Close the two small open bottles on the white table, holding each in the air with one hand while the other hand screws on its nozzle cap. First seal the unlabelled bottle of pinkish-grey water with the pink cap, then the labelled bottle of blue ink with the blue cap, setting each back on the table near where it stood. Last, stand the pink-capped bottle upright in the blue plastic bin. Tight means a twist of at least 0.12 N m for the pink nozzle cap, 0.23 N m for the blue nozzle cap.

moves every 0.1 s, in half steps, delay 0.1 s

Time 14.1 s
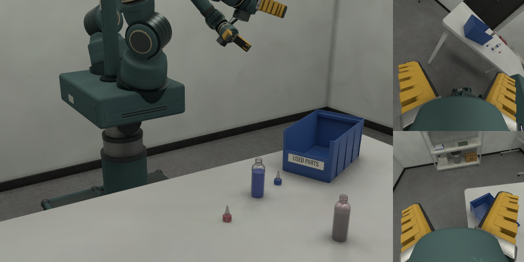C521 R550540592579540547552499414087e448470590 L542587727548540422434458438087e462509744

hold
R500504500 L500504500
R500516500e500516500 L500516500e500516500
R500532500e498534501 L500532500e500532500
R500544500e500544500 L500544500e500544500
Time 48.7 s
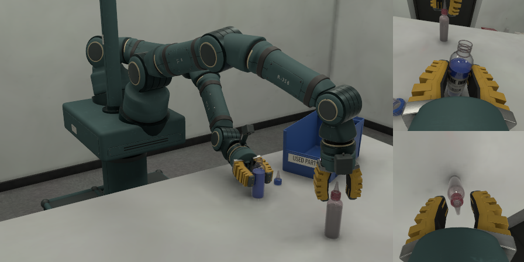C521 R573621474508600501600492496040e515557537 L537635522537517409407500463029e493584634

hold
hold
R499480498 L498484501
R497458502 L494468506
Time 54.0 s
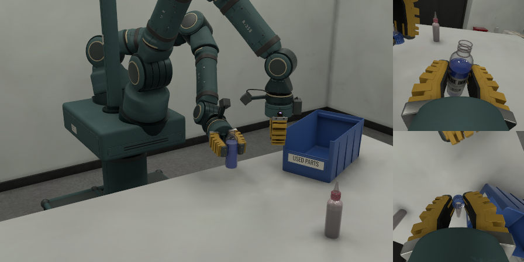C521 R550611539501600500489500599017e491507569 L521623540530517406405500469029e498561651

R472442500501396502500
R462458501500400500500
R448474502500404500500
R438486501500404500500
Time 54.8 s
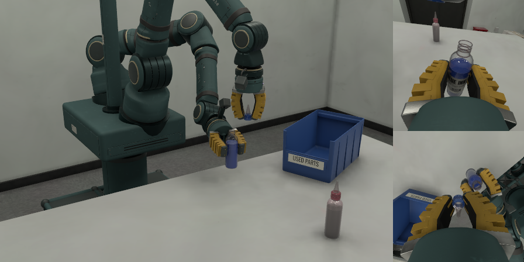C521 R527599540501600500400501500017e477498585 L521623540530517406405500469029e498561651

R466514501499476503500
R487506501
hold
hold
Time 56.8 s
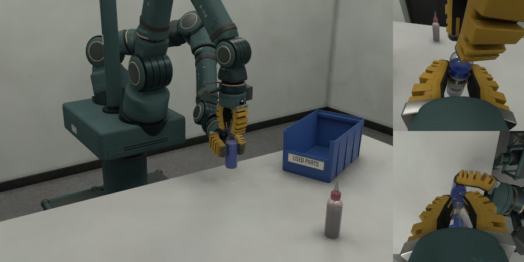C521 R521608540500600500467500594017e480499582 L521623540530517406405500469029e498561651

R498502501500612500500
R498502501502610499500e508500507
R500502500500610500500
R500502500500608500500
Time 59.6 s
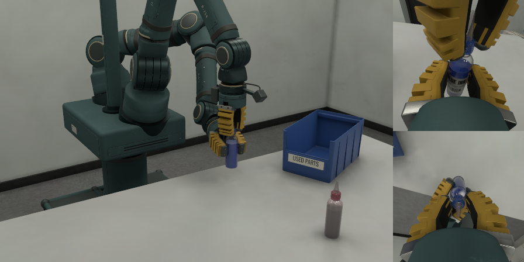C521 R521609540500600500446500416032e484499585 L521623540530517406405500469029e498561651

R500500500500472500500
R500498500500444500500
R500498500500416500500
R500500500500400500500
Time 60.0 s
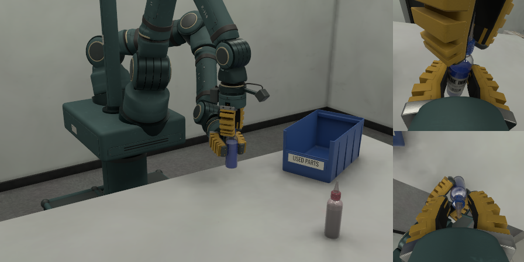C521 R521609540500600500473500404032e483499584 L521623540530517406405500469029e498561651

R500500500500392500500
R500500500500390500500
R500500500500390500500
R500500500500390500500
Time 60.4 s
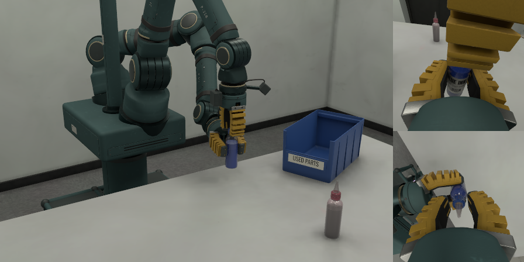C521 R521609540500600500551500414032e482499583 L521623540530517406405500469029e498561651

R500500500500390500500
R500500500500388500500
R500500500500392500500
R500498500500388500500e502498503
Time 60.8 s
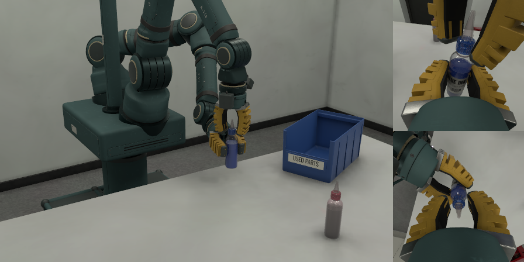C521 R521609540500600500598500480032e481499582 L521623540530518406405500469029e498561651

R500498500500390500500
R499500498500390500500
R500500500500388500500
R500500500500390500500
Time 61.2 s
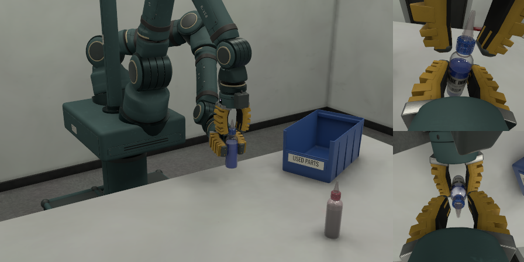C521 R521609540500600500580500559032e481499582 L521623540530518406405500469029e498561651

R500500500500392500500
R500500500500388500500
R500500500500388500500
R498500501500390500500
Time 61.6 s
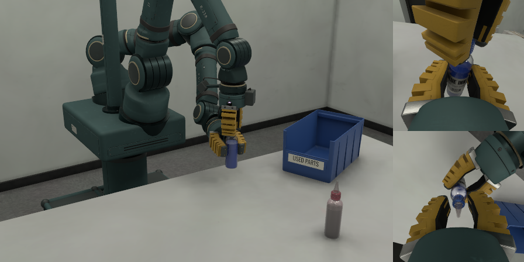C521 R521609540500600500511500599032e480499581 L521623540530518406405500469029e498561651

R498500501500390500500
R500500500500388500500
R500498500500390500500
R500498500500392500500
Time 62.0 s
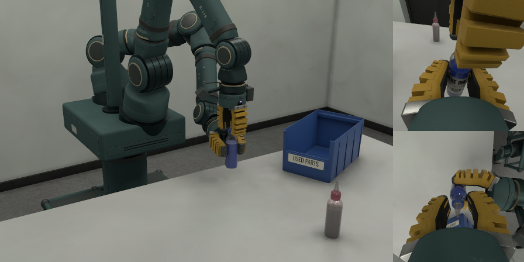C521 R521609540500600500434500575032e479499581 L521623540530517406405500469029e498561651

R500500500500406500500
R500500500500430500468
R500500500500462500500
R500500500500486500500
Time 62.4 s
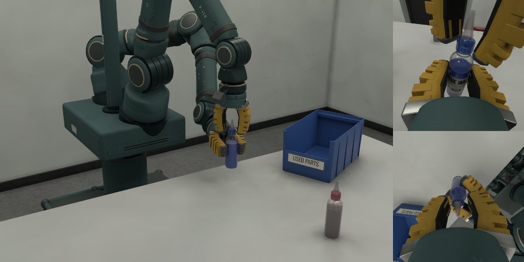C521 R521608540500600500403500523032e478499580 L521623540530518406405500469029e498561651

hold
hold
hold
hold
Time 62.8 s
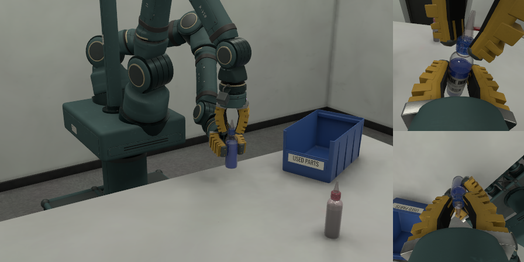C521 R521608540500600500402500520015e478499580 L521623540530518406405500469029e498561651

hold
R500502500500506500500
R500502500500528500500
R500502500500554500500e508500507
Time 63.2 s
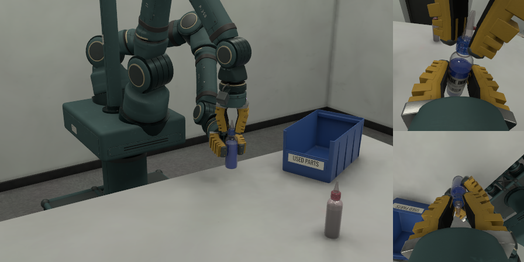C521 R521608540500600500403500524013e478499580 L521623540530518406405500469029e498561651

R498502501500580500500
R498504501500598500500
R500504500500606500500
R500504500500608500500
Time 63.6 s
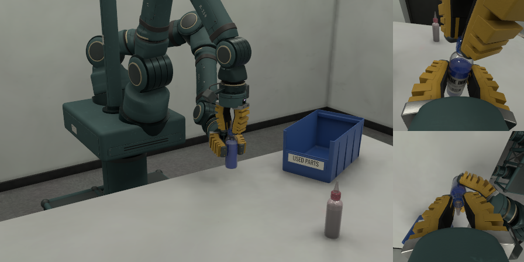C521 R521608540500600500434500575013e479499582 L521623540530517406405500469029e498561651

R500502500500608500500
R498502501500608500500
R498504501499610498500
R500504500499610498500
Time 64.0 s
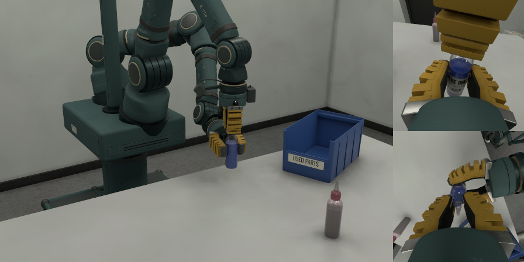C521 R521608540500600500518500598013e480499582 L521623540530517406405500469029e498561651

R500504500500608500500
R500504500500606500500
R500504500499608498500
R498502501499608498500
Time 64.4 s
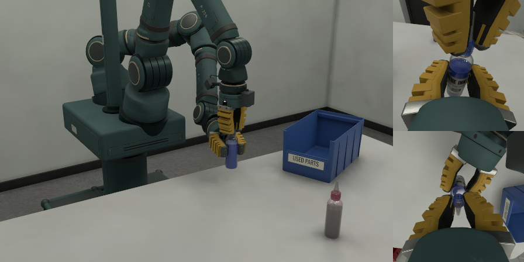C521 R521608540500600500577500564013e480499582 L521623540530517406405500469029e498561651

R498502501500608500500
R500504500500608500500e510500506
R500504500500608500500
R498504501498606501500
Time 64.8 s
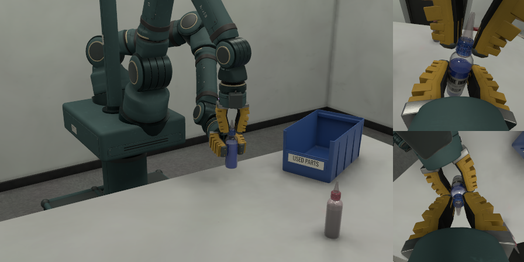C521 R521608540500600501598500480013e482499583 L521623540530517406405500469029e498561651

R498502501498608501500
R498502501500606500500
R500504500500600500500
R500504500500592500500
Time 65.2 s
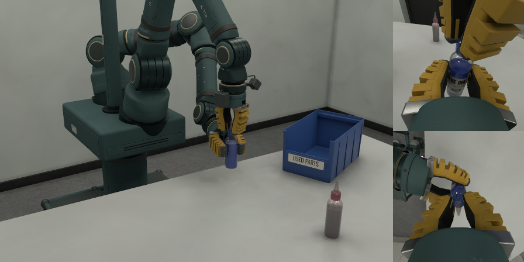C521 R521608540500600500564500423013e482499584 L521623540530517406405500470029e498561651

R500504500500578500500
R498502501500568500500
R499502498500556500500
R501502497498546501500
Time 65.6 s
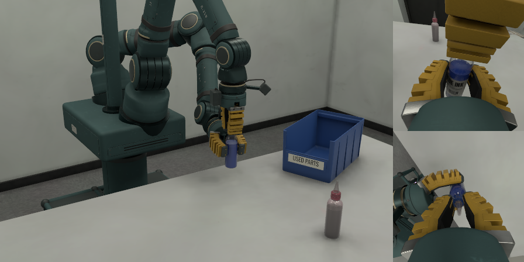C521 R521608540500600501516501401013e482499584 L521623540529517406405500470030e498561651

R502504499498530501500
hold
hold
R501502497499518498500
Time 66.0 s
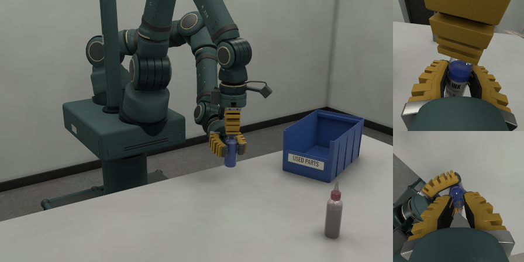C521 R521609540499600501500501400013e483499584 L521623540530517406405500470029e498561651

R501502497499532498500
R501502497497538499500
R501502497497536499500
R501502497498524497500
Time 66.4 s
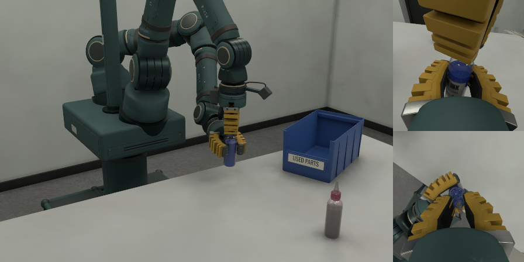C521 R521609540499600501479501402014e483499584 L521623540530518406405500470026e498561651

hold
R500502496497504499500
hold
hold
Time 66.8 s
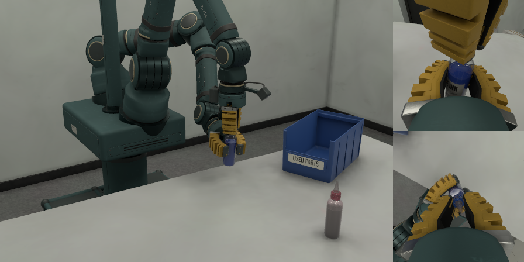C521 R521608540500600501472501404013e483499584 L521623540530518406405500470025e498561651

R501504497497516499500
R501504497497530499500
R501502497499536498500
R500502496499532498500e507500505
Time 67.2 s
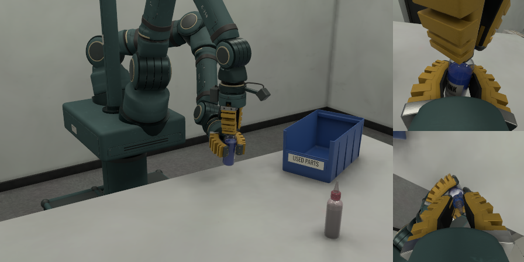C521 R521609541500600501460501408014e483499584 L521623540530518406405500470022e498561650

R500502496497520499500
hold
R501504497
hold
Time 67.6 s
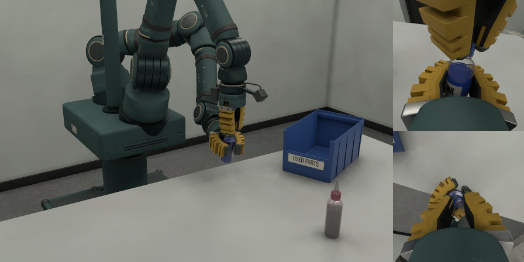C521 R521608540500600501449501414013e484499585 L521623540530518406405500469016e498561650

R501506497 L500500504
R501516497 L499510503
R499530498 L499524503
R499542498 L499538503
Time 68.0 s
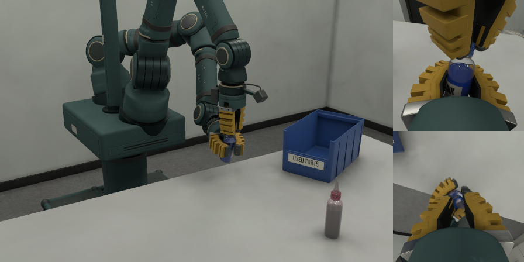C521 R521610540500600501449501414013e484499583 L521625540530518406405500469015e498563650

R499548498 L499544503
R501542497 L499538503
R501530497 L502526503500500500530
R499518498 L500512504
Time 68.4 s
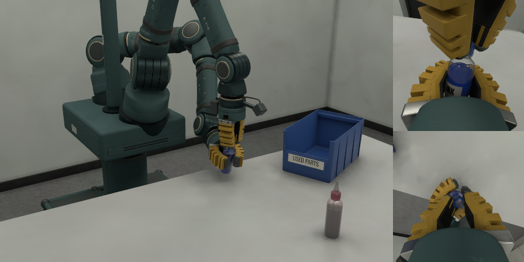C521 R521619540500600501449501414013e486502575 L521634540530517406405500469014e499569648

R499508498
hold
hold
hold
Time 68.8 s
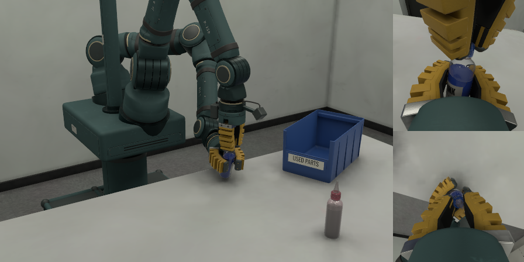C521 R521620540500600500449500414012e486503574 L521634540530517406405500469046e499569649

hold
hold
hold
L494500506499498503500
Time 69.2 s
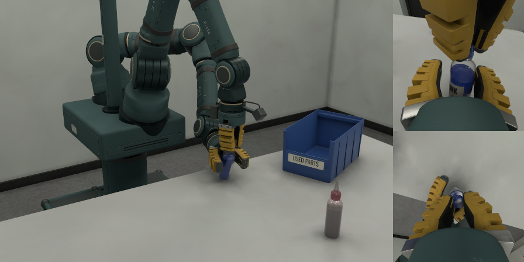C521 R521620540500600500449500414012e486503574 L521634540530517406405500469051e499569649

L491500512498498508500
L490498515496498509500
L492498514498498508500
L493498508499500505500
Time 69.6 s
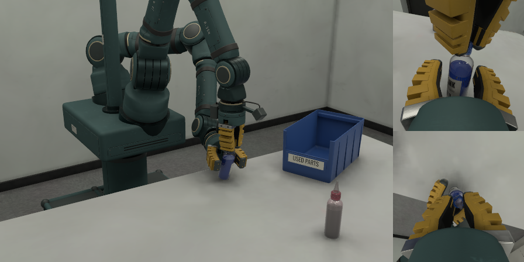C521 R521620540500600500449500414012e486503574 L519634543531517406405494468052e500569651

hold
L500500500
L502500499500500500460
L500500500500500500460
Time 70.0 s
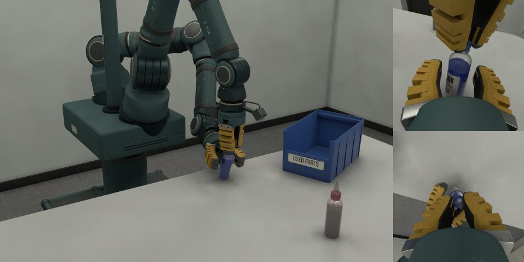C521 R521620540500600500449500414012e486503574 L519634544530517406405493468051e500569652

L500500500500500500460
L500500500500500500460
L500500500500500500470
hold
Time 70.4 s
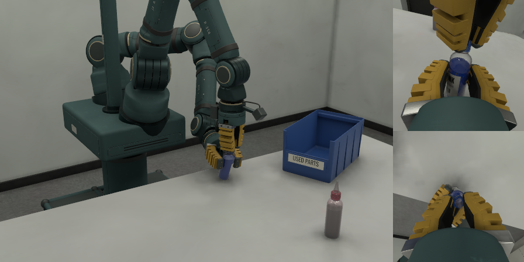C521 R521620540500600500449500414012e486503574 L519634544530517406405493468030e500569652

hold
hold
R500500500500502500532
hold
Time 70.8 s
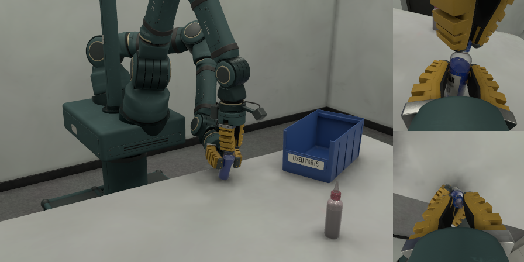C521 R521620540500600500449500414012e486503574 L519634544530517406405493468029e500569652

hold
hold
hold
hold
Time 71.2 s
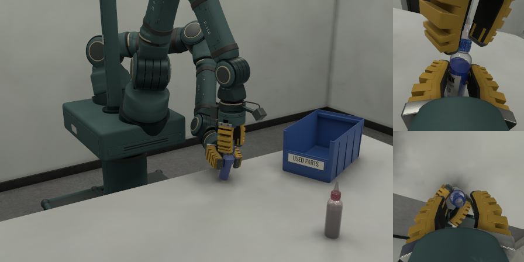C521 R521620540500600500449500414040e486503574 L519634544530517406406493468029e500569652

R500488500
R500470500
R501452502500492500500 L500490500
R501444502501480502500 L500476500
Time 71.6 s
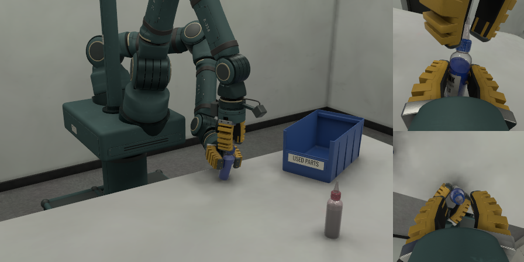C521 R521614540500600500451500413040e485500580 L519633544530517406406493468029e500568652

R500448500501462502500 L502468499496500498500
R498458501500438500500 L502468496492500493500
R499468503500424500500 L504472495486500492500
R501470502500418500500 L505476497480500489500
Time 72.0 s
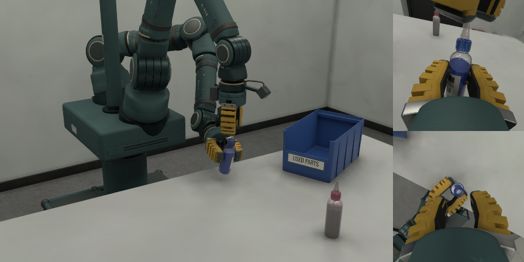C521 R521606540500600500482500402040e482498588 L519627543531512406405494468029e500566653

R501470502500418500500 L507478496477500488500
R502470503500418500500 L506478494477500488500
R499472503500426500500 L504478495479500487500
R499478503501436502500 L504480495479500487500
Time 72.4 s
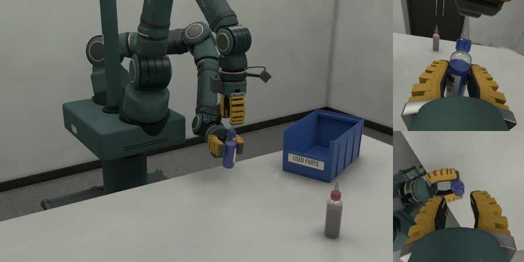C521 R521599541500600500542500409040e478496591 L520622542531494405405497469029e501572653

R501484502501454502500 L504484495482500489500
R502494499500480500500
R500498500 L500498500497500499500
hold
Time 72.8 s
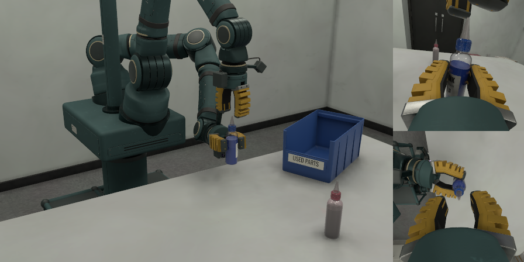C521 R521596541500600500565500424040e477496592 L521620541530483406405500469029e501575653

hold
R499516498
R499530498
R499538498
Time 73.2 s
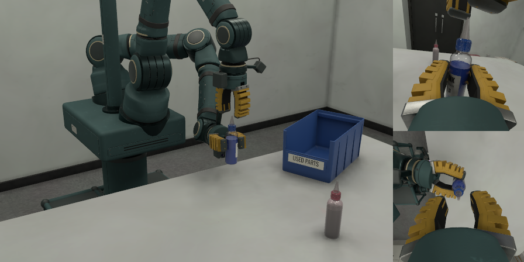C521 R521599541500600500564500424040e478497590 L521620541530483406405500469029e501575653

R500540500
R500534500
R500526500
R500514500
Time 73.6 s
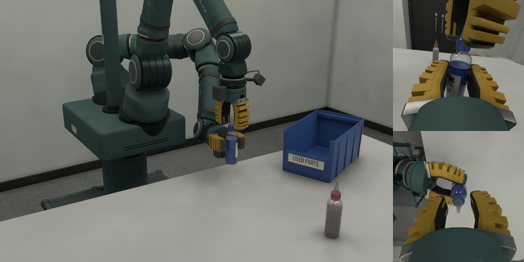C521 R521606541500600500564500423040e481498585 L521620541530483406405500469029e501575653

hold
hold
R500500500500500500460
hold
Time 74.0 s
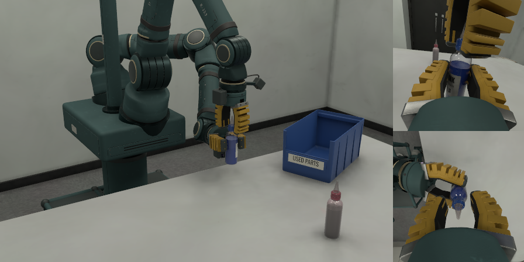C521 R521607541500600500564500423040e481498584 L521620541530483406405500469029e501575653

hold
hold
hold
hold
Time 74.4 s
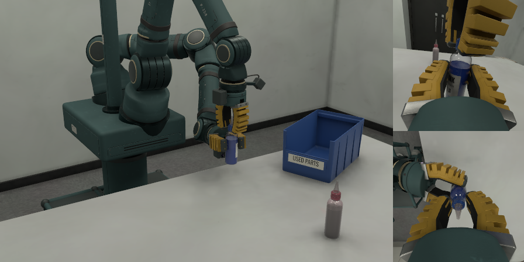C521 R521607541500600500564500423017e481498584 L521620541530483406405500469029e501575653

R500500500500502500500
R500500500500516500500
R500502500500532500500
R500502500500540500500
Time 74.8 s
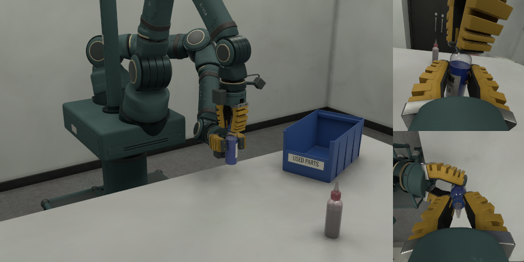C521 R521607541500600500558500419015e481498585 L521620541530483406405499470029e502575653

R500502500500538500500
R500502500500526500500
hold
hold
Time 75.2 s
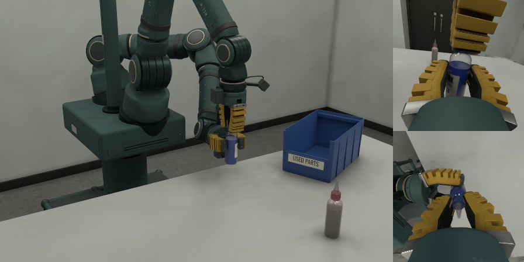C521 R521607541500600500540500408014e481498585 L521620541529483406405500470030e502575653

R499502498500516500500
R499502498500526500500
R500502500500520500500
R500502500500510500500
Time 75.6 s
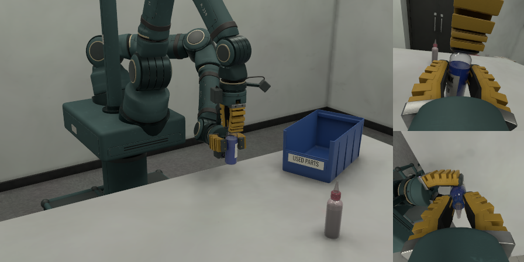C521 R521607541500600500530500405014e481498585 L521620541529483406405500470030e501575653

hold
hold
R499502498500502500510
R499502498500502500505
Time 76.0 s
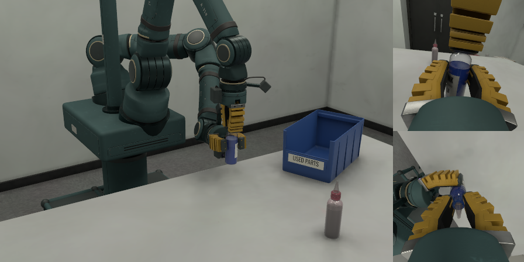C521 R521607541500600500529500404014e481498585 L521620541529483406405500470030e501575653

hold
hold
hold
R500500500
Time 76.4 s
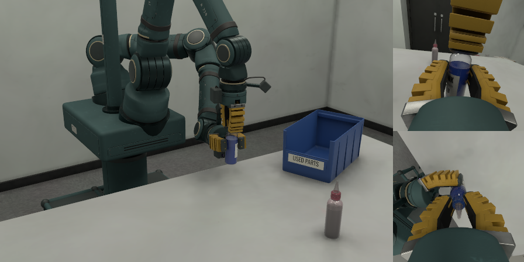C521 R521607541500600500528500404018e481498584 L521620541530483406405500469029e501575653

hold
hold
R500500500500500500494 L500502500500500500537
hold
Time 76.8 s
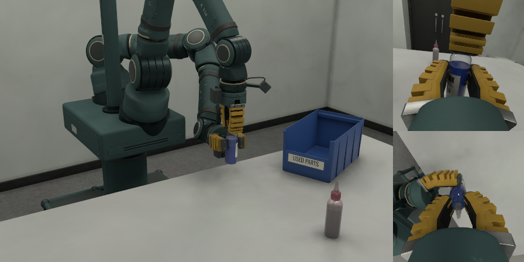C521 R521607541500600500528500404018e481498584 L521620541530483406405500469029e501575653

hold
L500500500
hold
hold
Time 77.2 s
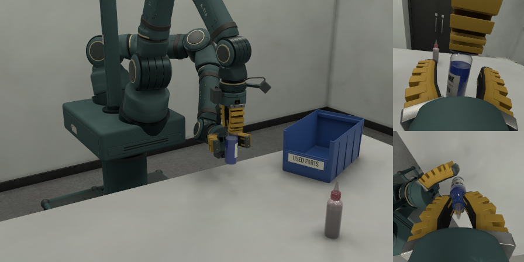C521 R521608541500600500528500404017e481498584 L521620541530483406405500469063e501575653

R503500494 L495498512
R511502480 L489498536
R521506465500500500507 L486494564503500501500
R531510454 L486488589508500502500
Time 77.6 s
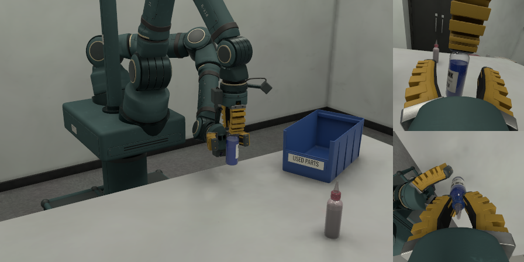C521 R523608538500600500528500404016e483500581 L520620547530483406405500469063e503572659

R537516449 L494482602517500506500
R543524450 L506478607528500509500
R541528455 L516476608536500511500
R536532463 L522474607540502514500
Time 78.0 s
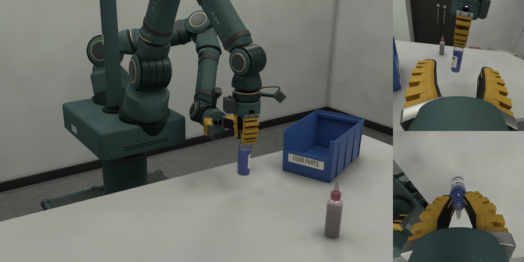C521 R531612527500600501528501404017e488506568 L519616569531500405405500469063e501554678

R528534472 L524472606540502514500
R520534482 L523472604539500512500e449416587
R510532490 L522476594536500511500
R503524498 L516482572528500509500
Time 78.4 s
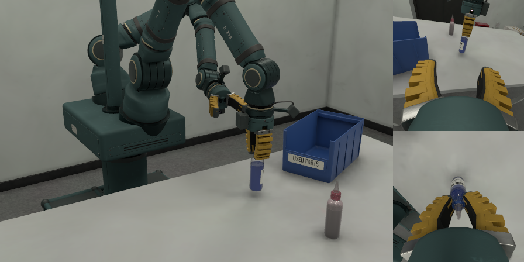C521 R537620522500600501528501404017e492512561 L524610592530530409405500469063e491536696

R500516500499500498523 L512488544517500506500
L506496519
L502500503
hold
